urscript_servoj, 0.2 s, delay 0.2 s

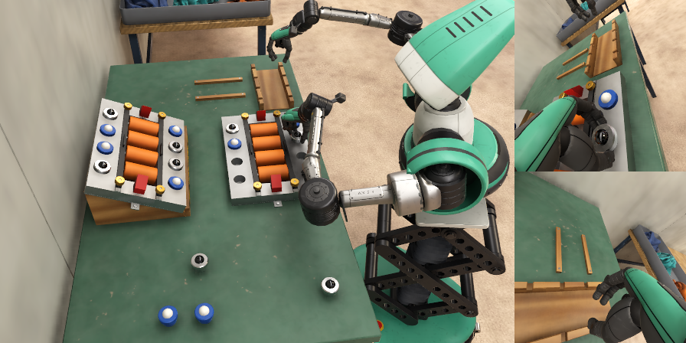R joints 113 76 -91 94 72 -69 36, 583 -441 139, 0 0 -100, 96 -27 0, 27, tips 14 25 124, 24 68 126, 6 67 126, -10 40 65, -21 39 59. L joints 86 17 -78 106 53 -73 42, 459 -128 50, 0 0 -100, -70 71 0, 39, tips 15 -19 124, 24 -73 125, 6 -73 125, -10 -43 56, -22 -41 51. Torso joints 188. Base. Camera 319 1084 1061, 16 -70 -70, -98 -22 0
servoj([1.9654, 1.3333, -1.5843, 1.6413, 1.2629, -1.2087, 0.6256]) # right
rq_move(183) # right
set_thumb([0.014, 0.025, 0.124]) # right
set_index([0.024, 0.068, 0.126]) # right
set_middle([0.006, 0.067, 0.126]) # right
set_ring([-0.010, 0.040, 0.065]) # right
set_little([-0.021, 0.039, 0.059]) # right
servoj([1.4990, 0.2939, -1.3541, 1.8497, 0.9282, -1.2766, 0.7379]) # left
rq_move(152) # left
set_thumb([0.015, -0.019, 0.124]) # left
set_index([0.024, -0.073, 0.125]) # left
set_middle([0.006, -0.073, 0.125]) # left
set_ring([-0.010, -0.043, 0.056]) # left
set_little([-0.022, -0.041, 0.051]) # left
set_torso([0.188])
set_base([0.000, 0.000, 0.0000])

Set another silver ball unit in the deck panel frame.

set_ring([-0.010, 0.040, 0.066]) # right
servoj([1.4884, 0.2983, -1.3617, 1.8513, 0.9151, -1.2677, 0.7393]) # left
rq_move(192) # left
set_thumb([0.017, -0.041, 0.119]) # left
set_index([0.023, -0.060, 0.122]) # left
set_middle([0.006, -0.064, 0.122]) # left
set_ring([-0.010, -0.044, 0.055]) # left
set_little([-0.021, -0.041, 0.052]) # left
